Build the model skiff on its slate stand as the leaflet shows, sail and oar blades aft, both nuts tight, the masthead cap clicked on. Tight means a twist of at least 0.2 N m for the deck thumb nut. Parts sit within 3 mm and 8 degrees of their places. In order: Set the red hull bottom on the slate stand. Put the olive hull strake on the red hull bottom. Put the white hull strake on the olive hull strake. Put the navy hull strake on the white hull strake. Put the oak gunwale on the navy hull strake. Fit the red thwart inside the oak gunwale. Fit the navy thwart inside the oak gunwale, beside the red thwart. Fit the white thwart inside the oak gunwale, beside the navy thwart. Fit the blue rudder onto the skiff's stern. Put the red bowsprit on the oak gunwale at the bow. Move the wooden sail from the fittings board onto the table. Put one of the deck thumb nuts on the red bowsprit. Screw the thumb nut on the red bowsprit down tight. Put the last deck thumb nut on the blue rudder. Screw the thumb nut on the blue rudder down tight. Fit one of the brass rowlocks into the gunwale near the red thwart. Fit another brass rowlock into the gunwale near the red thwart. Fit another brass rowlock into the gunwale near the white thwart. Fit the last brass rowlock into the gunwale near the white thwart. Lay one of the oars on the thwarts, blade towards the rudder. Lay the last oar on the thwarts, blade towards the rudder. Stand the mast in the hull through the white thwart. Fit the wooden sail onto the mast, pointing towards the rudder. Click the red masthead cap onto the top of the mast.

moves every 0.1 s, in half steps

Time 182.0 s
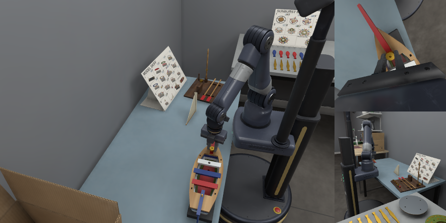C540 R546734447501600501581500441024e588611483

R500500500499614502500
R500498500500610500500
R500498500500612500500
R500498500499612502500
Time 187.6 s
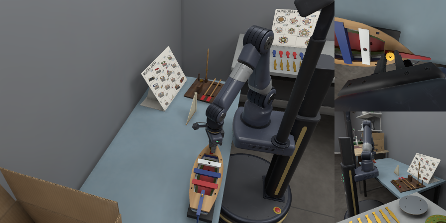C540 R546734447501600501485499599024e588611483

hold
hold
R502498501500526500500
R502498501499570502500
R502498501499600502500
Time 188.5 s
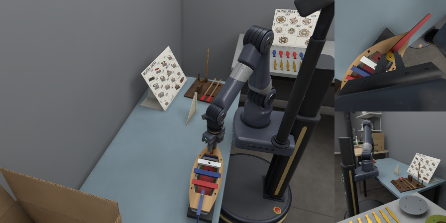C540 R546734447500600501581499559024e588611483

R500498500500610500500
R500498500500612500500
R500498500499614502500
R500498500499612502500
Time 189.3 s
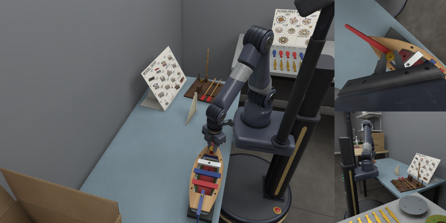C540 R546734447500600501549500413024e588611483

R500498500500612500500
R500498500499612502500
R500498500499612502500
R500498500500610500500
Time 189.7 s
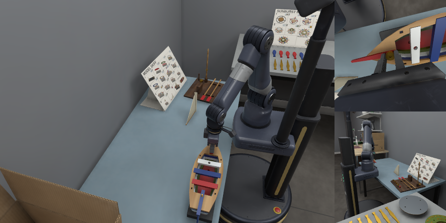C540 R546734447501600501468501405024e588611483

R500498500500612500500
R500498500499612502500
R500498500499612502500
R500498500500612500500
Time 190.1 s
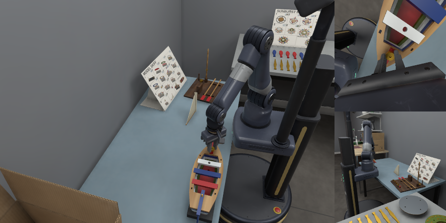C540 R546734447501600501408501461024e588611483

R500498500500612500500
R502498501499610502500
R502498501499610502500
R502498501500588500500
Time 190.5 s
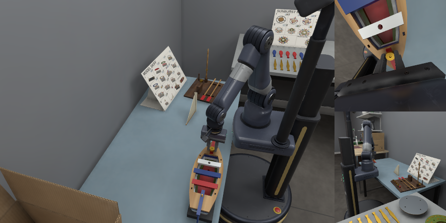C540 R546734447500600500410500543024e588611483

R502498501500544500500
hold
hold
R502498501500500500510
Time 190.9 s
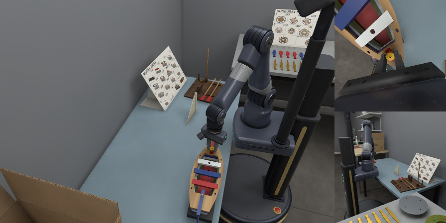C540 R546734447501600500419500559024e588611483

hold
hold
hold
R502500501500492500500
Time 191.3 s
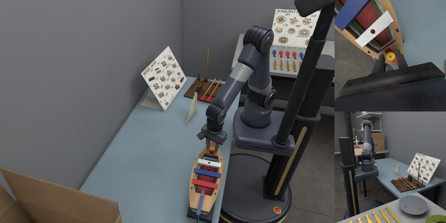C540 R546734447501600500420500559034e588611483

R502500501500452500500
R500500503500410500500
R500498503500392500500
R502498501500388500500
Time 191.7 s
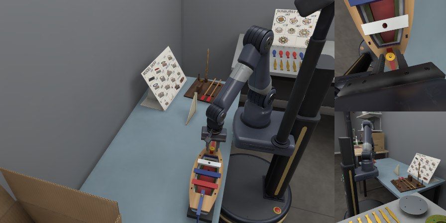C540 R546734447500600501400500508034e588611483

R502498501500388500500
R500500503500388500500
R500500503500390500500
R502498501498386499500
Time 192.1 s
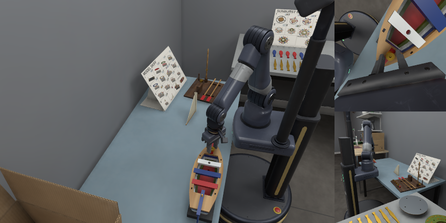C540 R546734447500600501427501431034e588611483

R500498500498386499500
R499498502500390500500
R500500503500388500500
R502500501500388500500
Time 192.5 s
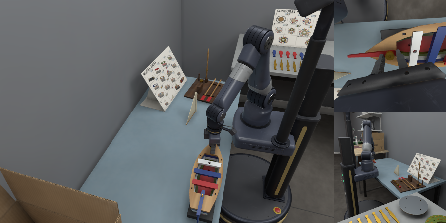C540 R546734447501600500504500400034e588611483

R502500501500388500500
R502498501500388500500
R500498503500388500500
R500498503500390500500
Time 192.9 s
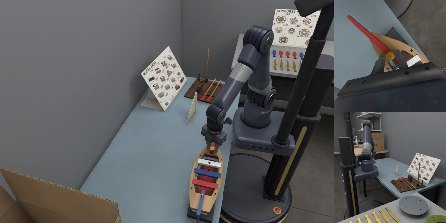C540 R546734447501600500578500437034e588611483

R502500501500390500500
R502500501500388500500
R502500501500388500500
R500498503500388500500
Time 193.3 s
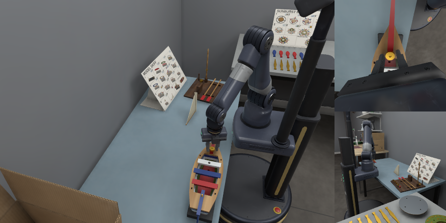C540 R546734447501600501599499516034e587611483

R500498503500388500500
R502498501500388500500
R502500501500388500500
R500500503500388500500
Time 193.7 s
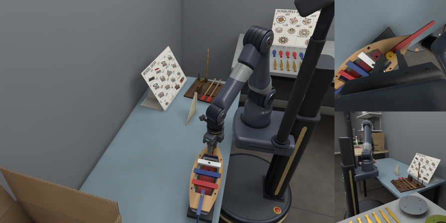C540 R546734447501600501554499584034e588611483

R500498503500388500500
R502498501500394500500
R502498501498436499500
R502500501498478499500
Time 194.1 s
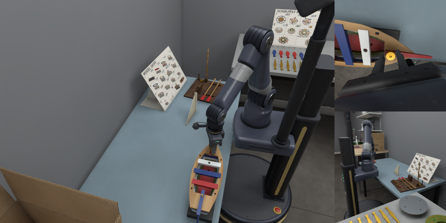C540 R546734447501600501487499599034e588611483

hold
hold
R500498503499500502466
hold
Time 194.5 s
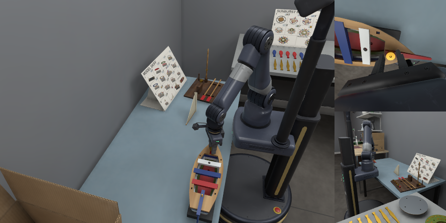C540 R546734447501600500485500599032e588611483

hold
hold
R500500500500508500500
R500500500500548500500
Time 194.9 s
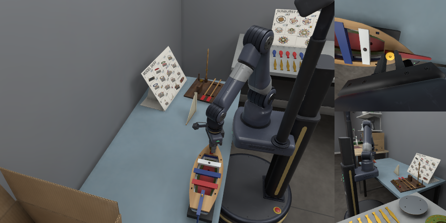C540 R546734447501600500487500599024e588611483

R500500500500590500500
R500500500500608500500
R500500500500612500500
R500500500500614500500
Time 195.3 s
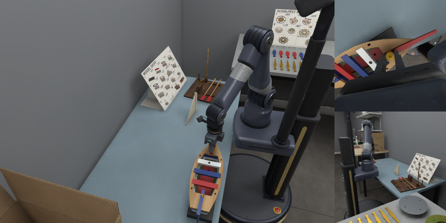C540 R546734447500600500557500582024e588611483

R500500500500614500500
R500500500500614500500
R500500500500614500500
R502500501500614500500
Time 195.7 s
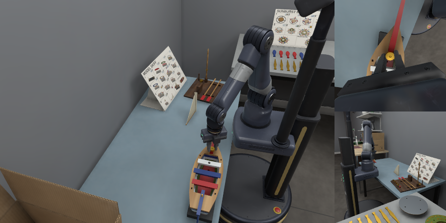C540 R546734447500600500599500511024e588611483

R502500501500612500500
R502500501500614500500
R502500501500610500500
R502500501500612500500
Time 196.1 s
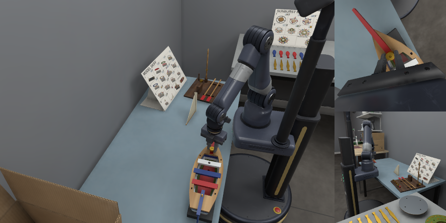C540 R546734447500600501574500433024e588611483

R502500501500612500500
R502500501500612500500
R502500501500612500500
R502500501500612500500
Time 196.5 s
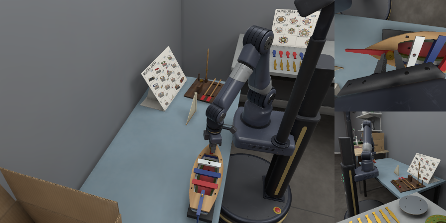C540 R546734447501600500498500400024e587611483

R502500501500610500500
R502500501500612500500
R500500500500612500500
R500500500500612500500
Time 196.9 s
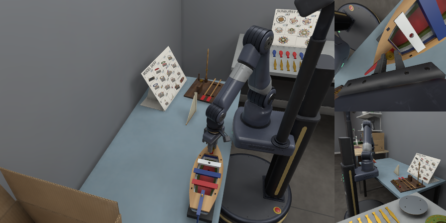C540 R546734447501600500425501434024e587611483

R500500500500614500500
R500500500500612500500
R500500500500612500500
R500500500500612500500
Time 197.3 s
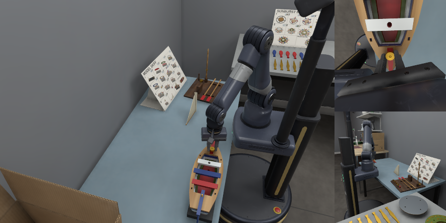C540 R546734447501600500401501513024e587611483

R500500500500604500500
R500500500500566500500
R500500500500522500500
hold
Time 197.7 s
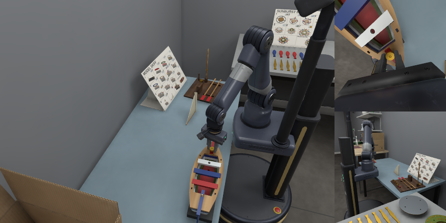C540 R546734447501600500420500559024e587611483

hold
R500500500499500502510
hold
hold
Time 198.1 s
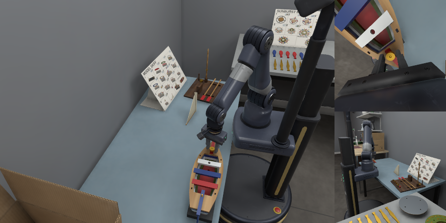C540 R546735447500600500420500560034e587611483

R502498501
R502498501500492500500
R502498501500452500500
R500498503500410500500
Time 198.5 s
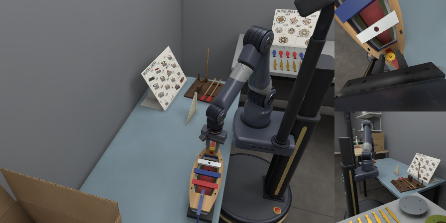C540 R546734447500600500407500538034e588611483

R500498503500392500500
R500500503500390500500
R502500501500388500500
R502500501500388500500
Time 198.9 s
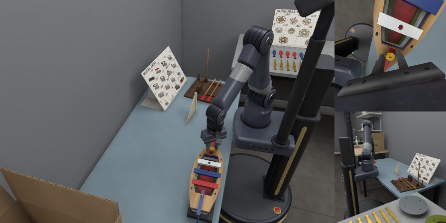C540 R546735447501600500410501456034e587611483

R502498501500388500500
R500498503500390500500
R500498503500388500500
R502500501500388500500
